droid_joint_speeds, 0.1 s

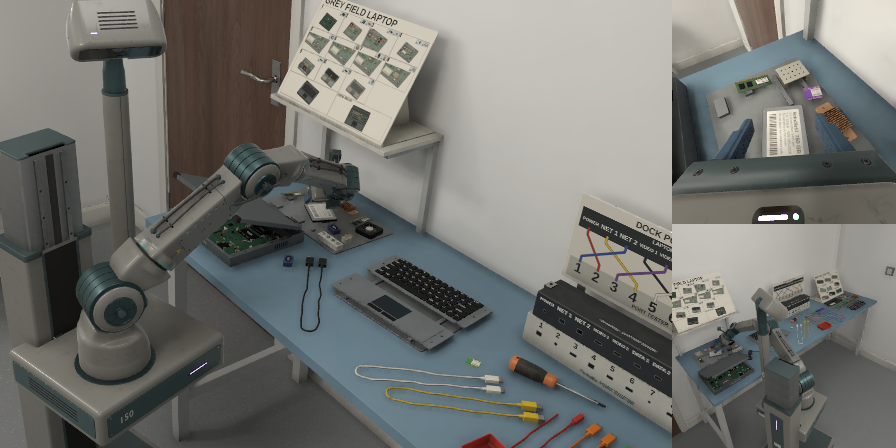R joints -69 51 18 68 44 46 89, 46 735 54, -61 48 -63, 62 79 -1, 80. Torso joints 355. Base. Camera 1124 -801 1013, -49 73 -48, 80 59 8

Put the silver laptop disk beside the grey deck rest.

[0.00, -0.01, 0.00, 0.02, 0.01, -0.01, -0.01, 0.27, 0.000, 0.000, 0.000, 0.00]
